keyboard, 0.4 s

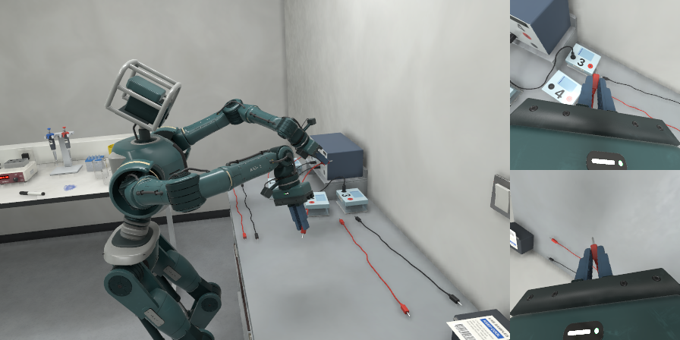R 100 569 1071, 25 94 -21, -75 33 57, 11. L 226 518 1479, 66 70 27, 39 -1 -92, 11. Base. Camera 765, -2 34 94, 100 6 0

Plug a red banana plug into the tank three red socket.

R> x11 L> x11 B -1 8 0.9
